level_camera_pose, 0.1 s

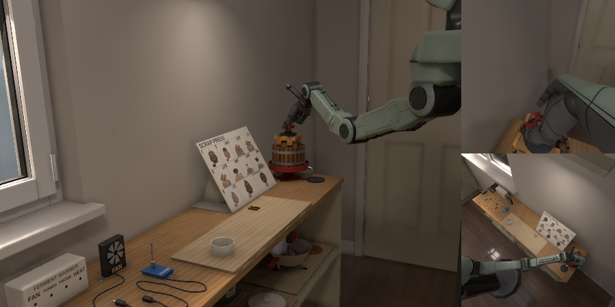R 259 349 2130, -55 79 27, 44 0 90, 37, tips 19 16 149, 19 92 150, 7 52 89, -13 48 80. Camera 1408, -1 22 98, 100 4 0
R565587783445579527544500590037t500500500i500500500m500500500r500500500

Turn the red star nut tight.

R564587784446579528546500589021t514521497i500499500
